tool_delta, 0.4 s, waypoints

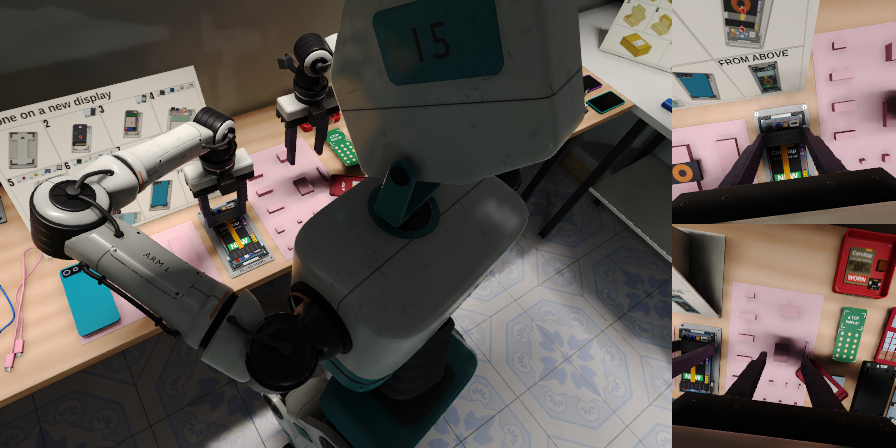R 14 739 726, 0 100 0, 85 0 53, 62. L -154 814 590, 0 100 1, 85 0 53, 68. Base. Camera 1665, 10 81 58, 99 -12 0

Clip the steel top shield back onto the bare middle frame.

R500500500 L500500500500499500512 B500500500
